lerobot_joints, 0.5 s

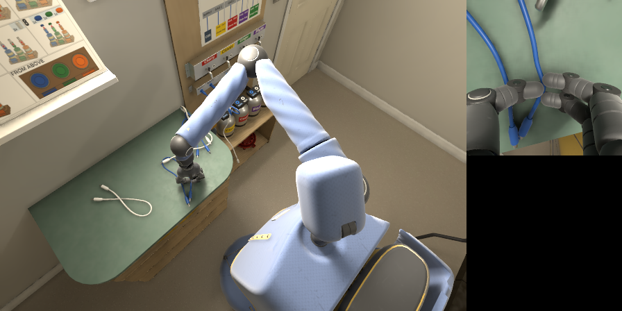R joints 102 16 -116 117 -65 0 -58, 604 25 806, 1 0 -100, -40 -92 0, 0, tips 0 -12 159, 15 7 160, -15 6 160. Torso joints 641. Base. Camera 152 232 1950, 32 -36 -88, -69 -72 5
{"j1.pos": 102.5, "j2.pos": 16.1, "j3.pos": -116.1, "j4.pos": 116.8, "j5.pos": -65.0, "j6.pos": 0.3, "j7.pos": -58.5, "grip.pos": 0, "thumb_x.pos": 0.0, "thumb_y.pos": -12.3, "thumb_z.pos": 159.3, "index_x.pos": 15.2, "index_y.pos": 6.8, "index_z.pos": 160.0, "middle_x.pos": -15.2, "middle_y.pos": 6.0, "middle_z.pos": 159.8, "t1.pos": 640.6, "forward.pos": 0.0, "left.pos": 0.0, "turn_left.pos": 0.0}

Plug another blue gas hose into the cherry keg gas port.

{"j1.pos": 103.9, "j2.pos": 18.7, "j3.pos": -117.8, "j4.pos": 119.5, "j5.pos": -64.1, "j6.pos": 0.1, "j7.pos": -76.2, "grip.pos": 0, "thumb_x.pos": 0.0, "thumb_y.pos": -0.2, "thumb_z.pos": 150.3, "index_x.pos": 15.2, "index_y.pos": -2.2, "index_z.pos": 154.1, "middle_x.pos": -15.2, "middle_y.pos": -1.3, "middle_z.pos": 153.7, "t1.pos": 640.6, "forward.pos": 0.1, "left.pos": 0.0, "turn_left.pos": 0.0}
